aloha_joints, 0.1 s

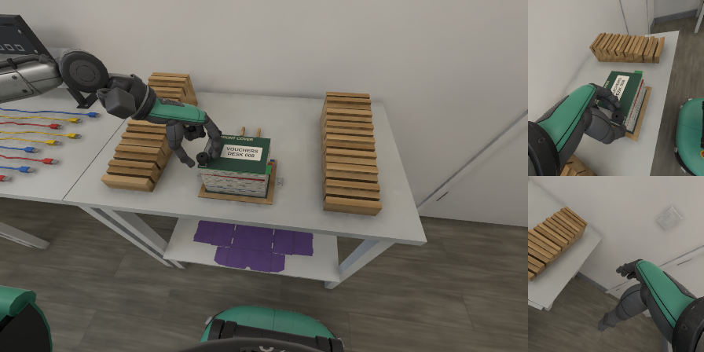R joints 116 105 -84 126 -93 76 -159, 404 -404 258, 1 1 -100, 100 0 1, 96, tips 15 -12 123, 21 106 124, 4 106 125, -13 107 122, -28 104 102. L joints 116 78 -112 122 105 -50 -3, 425 189 126, -19 -12 -97, -70 71 4, 35, tips 15 -22 124, 24 -72 125, 6 -72 125, -10 -39 64, -21 -39 58. Torso joints 222. Base. Head 8 45. Camera 144 11 463, 59 10 -80, 14 -99 -2
[2.024, 1.359, -1.959, 2.131, 1.830, -0.867, -0.061, 0.37, 0.015, -0.022, 0.124, 0.024, -0.072, 0.125, 0.006, -0.072, 0.125, -0.010, -0.039, 0.064, -0.021, -0.039, 0.058, 2.031, 1.838, -1.464, 2.199, -1.620, 1.329, -2.767, 1.00, 0.015, -0.012, 0.123, 0.021, 0.106, 0.124, 0.004, 0.106, 0.125, -0.013, 0.107, 0.122, -0.028, 0.104, 0.102, 0.222, 0.000, 0.000, 0.000, 0.139, 0.785]

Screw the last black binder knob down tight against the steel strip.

[2.041, 1.380, -1.962, 2.208, 1.669, -0.853, 0.027, 0.37, 0.015, -0.022, 0.124, 0.024, -0.072, 0.125, 0.006, -0.072, 0.125, -0.010, -0.040, 0.065, -0.021, -0.039, 0.059, 2.031, 1.839, -1.464, 2.200, -1.620, 1.329, -2.768, 1.00, 0.015, -0.012, 0.123, 0.021, 0.106, 0.124, 0.004, 0.106, 0.125, -0.013, 0.107, 0.122, -0.028, 0.104, 0.102, 0.222, 0.000, 0.000, 0.000, 0.140, 0.784]
